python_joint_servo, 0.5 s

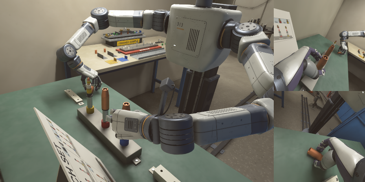R joints 87 52 -111 82 124 -87 -126, 459 -315 24, -1 0 -100, -84 54 1, 38, tips 15 20 124, 24 73 125, 6 73 125, -10 40 66, -22 39 60. L joints 64 43 -66 70 134 -66 -11, 579 132 159, -54 -65 -53, -77 64 -1, 38, tips 15 -20 124, 24 -73 125, 6 -73 125, -10 -41 66, -21 -39 60. Torso joints 688. Base. Camera 879 488 502, -60 -64 -48, -75 66 7
right.servo_j([1.513, 0.916, -1.942, 1.423, 2.161, -1.512, -2.197])
right.gripper.move(0.038)
right.move_thumb(0.015, 0.020, 0.124)
right.move_index(0.024, 0.073, 0.125)
right.move_middle(0.006, 0.073, 0.125)
right.move_ring(-0.010, 0.040, 0.066)
right.move_little(-0.022, 0.039, 0.060)
left.servo_j([1.119, 0.750, -1.151, 1.229, 2.339, -1.159, -0.190])
left.gripper.move(0.038)
left.move_thumb(0.015, -0.020, 0.124)
left.move_index(0.024, -0.073, 0.125)
left.move_middle(0.006, -0.073, 0.125)
left.move_ring(-0.010, -0.041, 0.066)
left.move_little(-0.021, -0.039, 0.060)
torso.move(0.688)
base.move(0.000, 0.000, 0.000)

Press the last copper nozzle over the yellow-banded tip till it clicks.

right.servo_j([1.510, 0.910, -1.949, 1.415, 2.163, -1.505, -2.206])
right.move_thumb(0.015, 0.019, 0.124)
right.move_ring(-0.010, 0.041, 0.065)
right.move_little(-0.021, 0.039, 0.060)
left.move_thumb(0.015, -0.021, 0.124)
left.move_index(0.024, -0.074, 0.125)
